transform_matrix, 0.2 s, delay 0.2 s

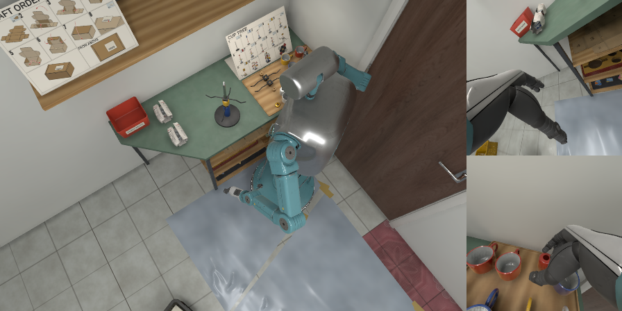R 127 -598 887, 39 -33 -86, -63 -77 1, 32, tips 15 14 124, 15 79 125, 6 43 74. L 189 360 800, 0 0 -100, -100 0 0, 96, tips 15 12 123, 21 -106 124, 4 -106 125. Base. Camera -52 740 2586, 19 -31 -93, -89 -46 -3
right matrix: 0.669 -0.634 0.389 0.127 -0.538 -0.774 -0.334 -0.598 0.513 0.014 -0.858 0.887; gripper: 0.032; thumb: 0.015 0.014 0.124; index: 0.015 0.079 0.125; middle: 0.006 0.043 0.074
left matrix: 0.001 -1.000 -0.002 0.189 -1.000 -0.001 0.001 0.360 -0.001 0.002 -1.000 0.800; gripper: 0.096; thumb: 0.015 0.012 0.123; index: 0.021 -0.106 0.124; middle: 0.004 -0.106 0.125
base: 0.000 0.000 0.000

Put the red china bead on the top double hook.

right matrix: 0.485 -0.823 0.297 0.097 -0.697 -0.569 -0.437 -0.623 0.528 0.005 -0.849 0.874; middle: 0.006 0.044 0.074
